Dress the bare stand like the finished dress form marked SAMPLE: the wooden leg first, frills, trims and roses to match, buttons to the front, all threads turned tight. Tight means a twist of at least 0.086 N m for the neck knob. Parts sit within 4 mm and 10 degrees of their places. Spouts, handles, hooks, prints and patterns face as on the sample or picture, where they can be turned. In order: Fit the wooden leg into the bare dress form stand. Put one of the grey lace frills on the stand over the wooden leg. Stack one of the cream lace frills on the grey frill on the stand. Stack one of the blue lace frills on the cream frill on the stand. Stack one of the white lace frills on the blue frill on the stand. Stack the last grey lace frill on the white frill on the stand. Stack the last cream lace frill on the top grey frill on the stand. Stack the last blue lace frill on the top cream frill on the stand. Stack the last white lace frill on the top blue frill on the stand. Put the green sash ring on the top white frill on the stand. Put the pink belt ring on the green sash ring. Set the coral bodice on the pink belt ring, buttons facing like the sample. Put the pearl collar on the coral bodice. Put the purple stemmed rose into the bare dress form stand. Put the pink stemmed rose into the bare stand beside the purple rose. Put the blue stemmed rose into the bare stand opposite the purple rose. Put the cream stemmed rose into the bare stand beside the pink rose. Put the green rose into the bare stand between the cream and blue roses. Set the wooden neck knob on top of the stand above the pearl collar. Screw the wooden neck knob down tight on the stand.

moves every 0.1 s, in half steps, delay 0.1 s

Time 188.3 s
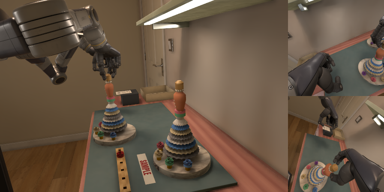C516 R460531454499600500529501596035t515522624i524571625m506572625r490541564l478540558e455491352 L445535507507594466402500480022t517479607i517428608m506456574r490460566l479461560e366540547

R498500498502406500500r500500502l500499501e512540527
R498500498500400498500l501499501
R498500500500396498500e525522575
R498500500500394498500
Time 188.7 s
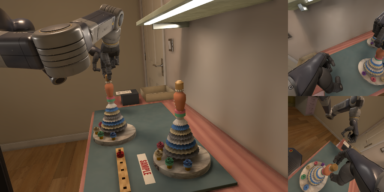C516 R460531453500600500458500591035t515522624i524571625m506572625r490541566l479539560e457501357 L445535507507594467402500480022t517479607i517428608m506456574r490460566l479461560e365540547

R498498500500392500500e520494600
R498498500500392500500t500501501m500498500
R498498498502424498500t500504501i500496501m500495500
R497500496500466498500t500505500m500495500
